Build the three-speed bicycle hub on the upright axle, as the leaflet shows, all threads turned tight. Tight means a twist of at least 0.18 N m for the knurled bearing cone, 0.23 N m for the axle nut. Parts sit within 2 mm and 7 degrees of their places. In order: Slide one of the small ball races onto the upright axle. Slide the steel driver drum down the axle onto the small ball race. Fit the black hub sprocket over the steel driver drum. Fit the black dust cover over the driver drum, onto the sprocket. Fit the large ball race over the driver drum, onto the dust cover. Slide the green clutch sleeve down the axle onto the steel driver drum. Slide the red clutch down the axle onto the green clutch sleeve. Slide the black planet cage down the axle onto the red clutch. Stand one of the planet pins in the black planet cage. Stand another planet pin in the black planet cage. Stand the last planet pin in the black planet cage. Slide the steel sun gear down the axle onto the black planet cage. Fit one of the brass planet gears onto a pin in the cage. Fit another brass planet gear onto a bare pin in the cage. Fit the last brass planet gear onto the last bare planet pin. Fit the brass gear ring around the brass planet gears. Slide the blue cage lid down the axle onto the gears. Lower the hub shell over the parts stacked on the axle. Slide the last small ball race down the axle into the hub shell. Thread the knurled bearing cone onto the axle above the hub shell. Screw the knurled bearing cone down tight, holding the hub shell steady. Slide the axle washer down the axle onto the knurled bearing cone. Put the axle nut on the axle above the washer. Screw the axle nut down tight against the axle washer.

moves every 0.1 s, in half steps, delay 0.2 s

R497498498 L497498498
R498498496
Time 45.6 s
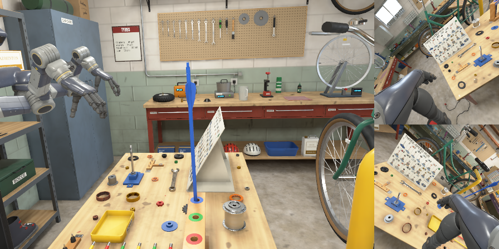C515 R407551481500600500600500492096t515488623i521606624m504606625r487607622l472604602e340544526 L390549594500600500400500508096t515512623i521394624m504394625r487393622l472396602e321543643

R500494493502502497500
R505490486503504492500e513504492
R508482477502506489500e521514483
R511474469505508486500e526512479
R515468464505510482500e530512474
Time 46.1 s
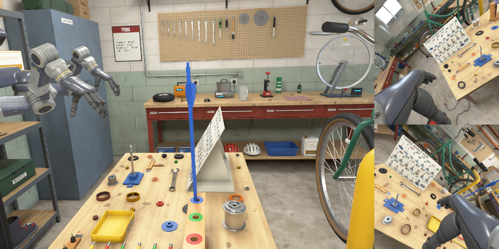C515 R408550479503600501599497490096t515488623i521606624m504606625r487607622l472604602e343546524 L390549594500600500400500508096t515512623i521394624m504394625r487393622l472396602e321543643

R516462458506512477500e538524465
R515454452505514475500e541522458
R513448448505512472500e545522448
R511442445502512468500e546526439
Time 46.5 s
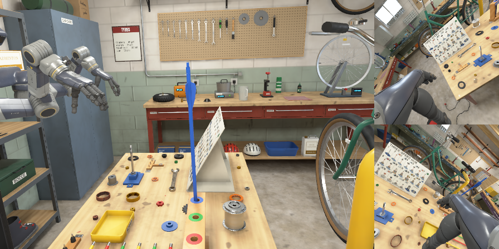C515 R412543472516599503597485483096t515488623i521606624m504606625r487607622l472604602e348548519 L390549594500600500400500507096t515512623i521394624m504394625r487393622l472396602e321543643

R506442444501510467500e546532432
R504438447498508467500e544530424
R498440453497504469500e542534417
R494442459494500469500e537536406
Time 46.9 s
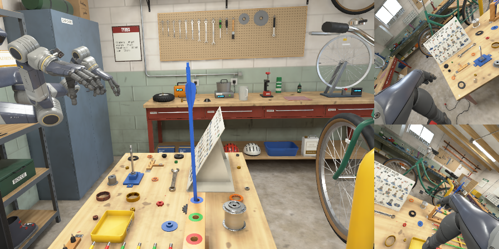C515 R416530461539592503589463474096t515488623i521606624m504606625r487607622l472604602e358554506 L390549594500600500400500508096t515512623i521394624m504394625r487393622l472396602e321543643

R490448469490498472500e530538399
R486460478488494475500e520540395
R485474487486490481500e511540391
R486488495485486487500e501538387
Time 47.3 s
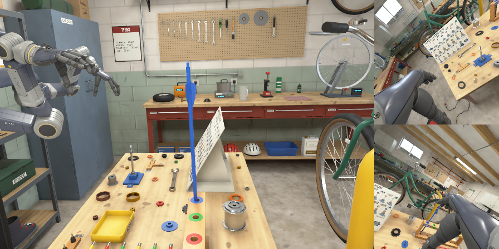C515 R416517452558581497578443476096t515488623i521606624m504606625r487607622l472604602e366561486 L390549594500600500400500508096t515512623i521394624m504394625r487393622l472396602e321543643

R486502503483484493500e492536386
R487516508484482499500e482530387
R491528513484480506500e473524390
R492536516483478510500e466516393
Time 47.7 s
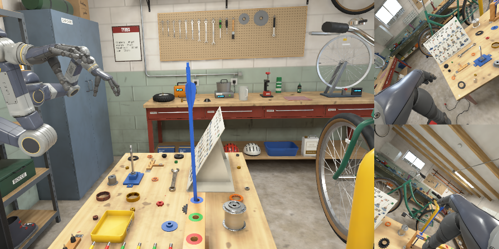C515 R414514451567574493573433491096t515488623i521606624m504606625r487607622l472604602e367569461 L390549594500600500400500508096t515512623i521394624m504394625r487393622l472396602e321543643

R494542515485476514500e460508395
R498550511488476518500e453500398
R497556505492478523500e448494405
R496564499496482527500e444490411
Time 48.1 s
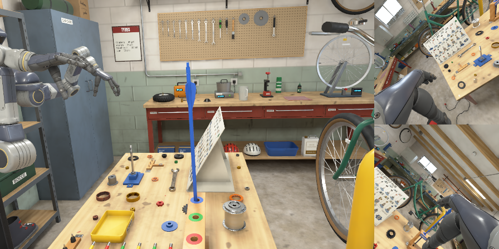C515 R412522455562578493578439512096t515488623i521606624m504606625r487607622l472604602e360572437 L390549594500600500400500508096t515512623i521394624m504394625r487393622l472396602e321543643

R491568492500484529500e440486418
R486570485503488531500e438486427
R482570480509492533500e437486436
R477570477512494532500e434484441
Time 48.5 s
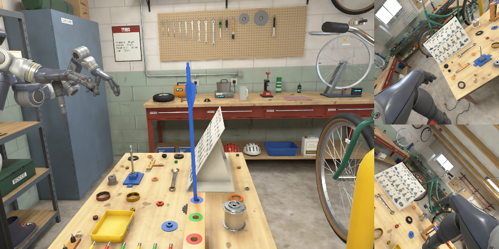C515 R411537455546589497586456526096t515488623i521606624m504606625r487607622l472604602e347571417 L390549594500600500400500508096t515512623i521394624m504394625r487393622l472396602e321543643

R472566474515498532500e434484448
R469560474516502530500e440488460
R470554477517502528500e446490469
R470546480516504526500e450490474
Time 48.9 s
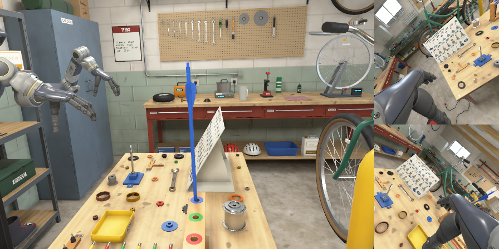C515 R405555450519598507594479526096t515488623i521606624m504606625r487607622l472604602e329567401 L390549593500600500400500508096t515512623i521394624m504394625r487393622l472396602e321543643

R472538481517506521500e456490480
R475530483515506517500e461494483
R479522488512504515500e470496487
R484516492508504510500e481494492
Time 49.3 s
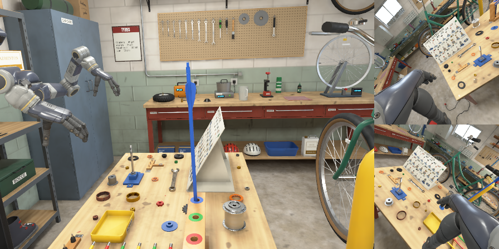C515 R399564447503598518597493522096t515488623i521606624m504606625r487607622l472604602e321565397 L390549593500600500400500508096t515512623i521394624m504394625r487393622l472396602e321543643

R490510493506502506500e489494495
hold
hold
R497498501
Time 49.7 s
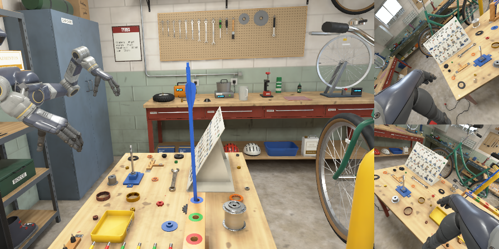C515 R395569445495597525598500519096t515488623i521606624m504606625r487607622l472604602e316564395 L390549593500600500400500508096t515512623i521394624m504394625r487393622l472396602e321543643

hold
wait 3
R496498499
hold
hold
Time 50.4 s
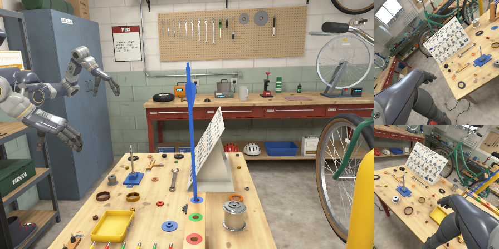C515 R395569445495597525598500519096t515488623i521606624m504606625r487607622l472604602e316564395 L390549593500600500400500508096t515512623i521394624m504394625r487393622l472396602e321543643

hold
R497500501m500499500
Ri498500500m500485500r500492501l500499501
Ri496500500m500453485r500462496l502480507
Ri495500500m501444465r502437471l505448499
Rm502457453r502445450l507437471
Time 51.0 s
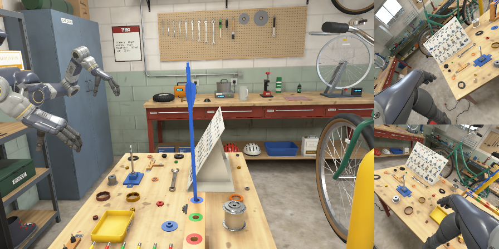C515 R395569445495597525598500519096t515488623i520606624m504597625r488602622l472603603e315564395 L390549593500600500400500508096t515512623i521394624m504394625r487393622l472396602e321543643

Ri498500500m502481463r502472451l505457452
Rr501495472
Rl501500484
Rr500501497l501500498
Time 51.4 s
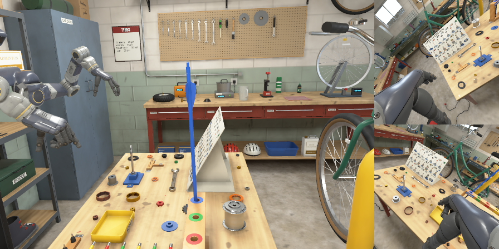C515 R395569445495597525598500519071t515488623i516604624m506544577r489540572l479537570e315564395 L390549593500600500400500508096t515512623i521394624m504394625r487393622l472396602e321543643

R497494501r500500498l501500498 L497496501
R497484501l500501497e502484501 L497484501e500484500
R497470501e502468501 L498470499e500468500
R497458501e503458499 L497458501e503460499
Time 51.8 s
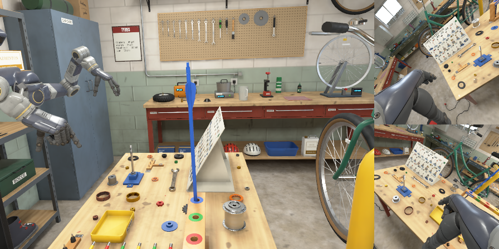C515 R395568445495597525598500519072t515488623i516605624m506543575r490541567l479538562e316564395 L390549593500600500400500508096t515512623i521394624m504394625r487393622l472396602e321543643

R497452501e507456500 L497452501e506458499
R498454499e506458502 L498454499e506458499
R498458499e502458501 L498458499e503458499
R498458499e502458501 L497458501e500458500
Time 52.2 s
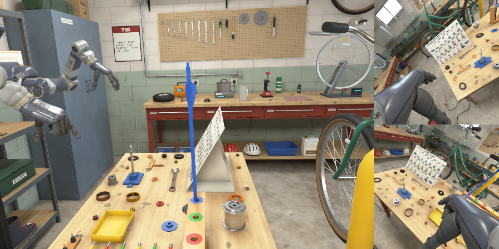C515 R395560445495597525598500519072t515488623i516605624m506543575r490540566l479539560e316556395 L390540594500600500400500507096t515512623i521394624m504394625r487393622l472396602e322535643

R497458501e502458501 L497456501e500458500
R497456501e502456501 L497456501e503458499
R497456501e502456501 L497456501e503458499
R497460501e500458500 L496460499e500460500
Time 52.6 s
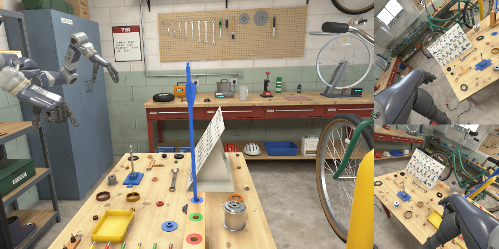C515 R395550445495597525598500519072t515488623i516605624m506543575r490540566l479539560e316546395 L390530593500600500400500508096t515512623i521394624m504394625r487393622l472396602e322525643

R497470501e497466501 L497470498e497466501
R496484499 L498484499
hold
L497500501
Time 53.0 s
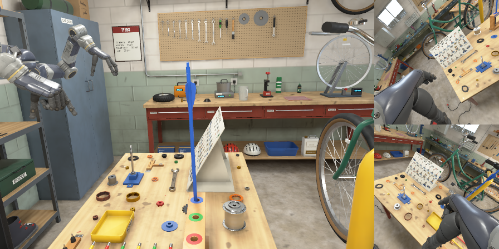C515 R395541445495597525598500519072t515488623i516605624m506543575r490540566l479539560e315537395 L390522593500600500400500508096t515512623i521394624m504394625r487393622l472396602e321516643

R500498500
L497498501
hold
B503499503
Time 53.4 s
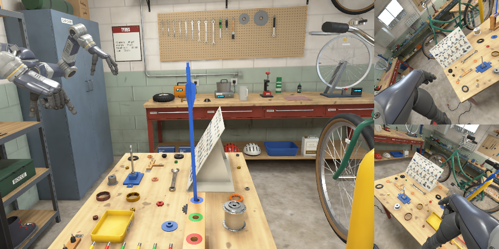C515 R395541445495597525598500519072t515488623i516605624m506543575r490540566l479539560e316537395 L390522593500600500400500508096t515512623i521394624m504394625r487393622l472396602e321516643

B509495510
B517491520
B525487529
B533484538
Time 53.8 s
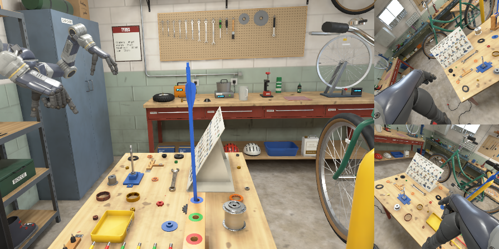C515 R396541446495597525598499520072t515488623i516605624m506543575r490540566l479539560e319537395 L390521594500600500400500506096t515512623i521394624m504394625r487393622l472396602e321516642

R505502496 B539481545
B545478552
B550476557
B553476561
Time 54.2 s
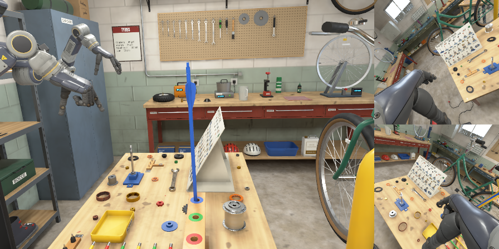C515 R418541451492597525595500531072t515488623i516605624m506543575r490540566l479539560e346537392 L395522598500600500400500495096t515512623i521394624m504394625r487393622l472396602e321516639

B555475563
B557474565
B557474565
B555474564
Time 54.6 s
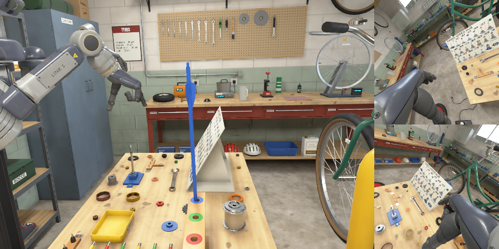C515 R451541466488597523588500548072t515488623i516605624m506543575r490540566l479539560e391537395 L401522606500600500403500477096t515512623i521394624m504394625r487393622l472396602e321516632

B553475560
B549477556
B544479551
B538482544
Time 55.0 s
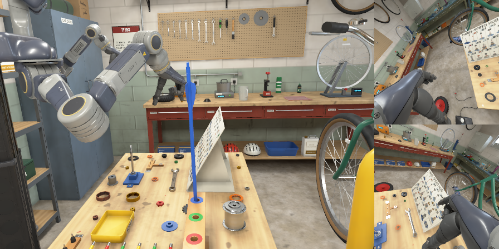C515 R483542488483597520577500564072t515488623i516605624m506543575r490540566l479539560e438537407 L407522616500600500409500458096t515512623i521394624m504394625r487393622l472396602e322516626

B531485536
B524488528
B516491519
B508496510
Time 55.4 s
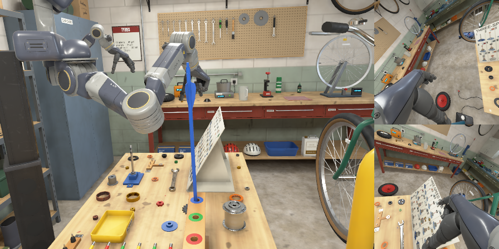C515 R502542508481597517567500574072t515488623i516605624m506543575r490540566l479539560e468537420 L409522623500600500416500446096t515512623i521394624m504394625r487393622l472396602e323516621

hold
hold
hold
hold
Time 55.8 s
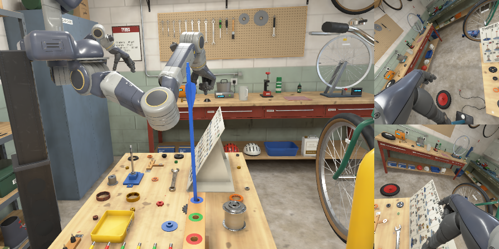C515 R506541513480597517564500577072t515488623i516605624m506543575r490540566l479539560e476537425 L409522625500600500418500443096t515512623i521394624m504394625r487393622l472396602e323516620

hold
hold
hold
hold
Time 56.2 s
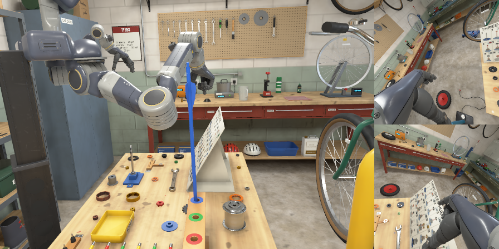C515 R506541514480597517564500577072t515488623i516605624m506543575r490540566l479539560e476537425 L408522626500600500418500443096t515512623i521394624m504394625r487393622l472396602e324516620

hold
R497500498t500501500i500499500
R494512498500496500500t500509501i500491501
R487526498500490500500t500511501i500489501
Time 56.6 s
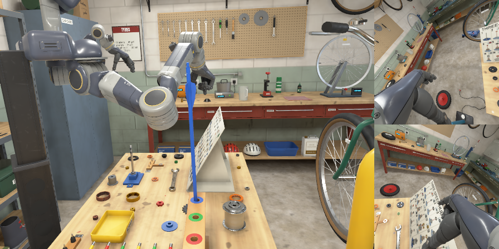C515 R506541513480597517564500577072t515488623i516605624m506543575r490540566l479539560e476537425 L408522625500600500418500443096t515512623i521394624m504394625r487393622l472396602e324516620

R477544499502482501500t500514500i499485497
R466562496502474501500t500512495i500486490
R457580495501470503500t500513487i501485483e467558495
R452592496501466503500t500512484i501489486e462562496
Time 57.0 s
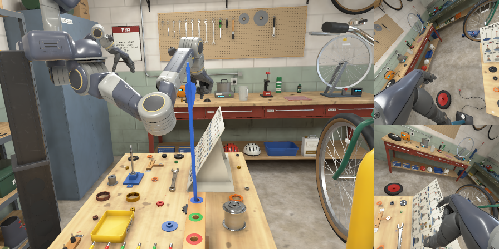C515 R503547513479596515558500581054t515499624i515593625m506543575r490540566l479539560e474542425 L408522626500600500418500443096t515512623i521394624m504394625r487393622l472396602e324516620

R448596499501462503500t501510487i501492492e460562502
R447594500501462503500i500497498e459558506
R447594500501464503500i500497500e461552508
R447594500501464503500t500502499i500499500e463548509
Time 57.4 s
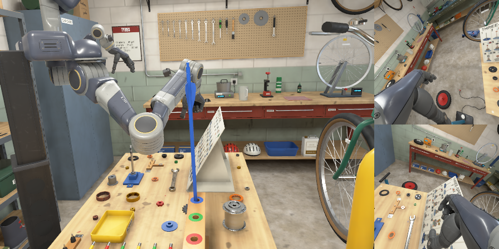C515 R493567513473596510535500594029t516515609i516576608m506543575r490540566l479539560e466556424 L408522625500600500418500443096t515512623i521394624m504394625r487393622l472396602e324516620

R446594502501464503500t500504499i501497499m500500499r500500499l500500499e465542513
R446594502501464503500t500502500i500499500r501500500e469536513
R448594501499464502500t500503499i500497499r500500499e474530514
R448594501499462502500t500500501i499501500r500500501e479526517
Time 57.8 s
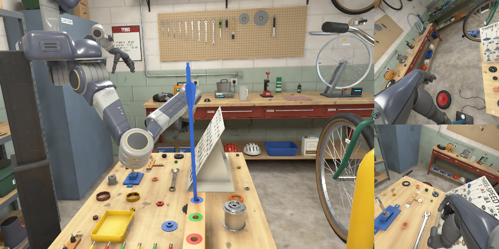C515 R481588513469595502508500600024t516519606i517573607m506543574r490540566l479539560e457567426 L408522626500600500418500443096t515512623i521394624m504394625r487393622l472396602e324516620

R448594501501462503500i500501500m500500501e485524519
R450594502501464503500e489520519
R456586501499468502500t500499500
R463572501499472502500
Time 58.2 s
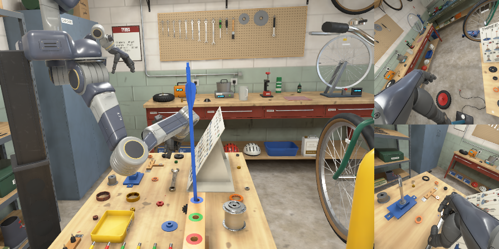C515 R468612514468594492476500597022t516521607i517573607m506543574r490540566l478539559e451574430 L408522626500600500418500443096t515512623i521394624m504394625r487393622l472396602e324516620

R473550501500480500500
R483530500500488500500
R494514498
R498504499
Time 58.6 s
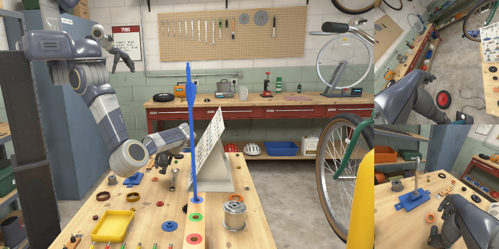C515 R461626514469594486459500591023t516520607i517573607m506543575r490540566l478539559e450576434 L408522626500600500418500443096t515512623i521394624m504394625r487393622l472396602e324516620

hold
hold
R493506500
R486518503
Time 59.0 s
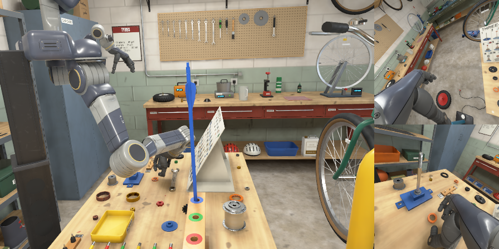C515 R460628514469594485457500590023t516520607i517573607m506543575r490540566l478539559e450577434 L408522626500600500418500443096t515512623i521394624m504394625r487393622l472396602e324516620

R482528505
R482534505
R489532502
R496524499
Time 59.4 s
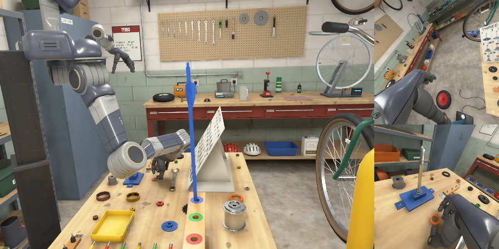C515 R458633515469594485457500590023t516520607i517573607m506543575r490540566l478539559e449578435 L408522626500600500418500443096t515512623i521394624m504394625r487393622l472396602e324516620

R498512499
hold
hold
Rt500504500i500496500
Rt500505500
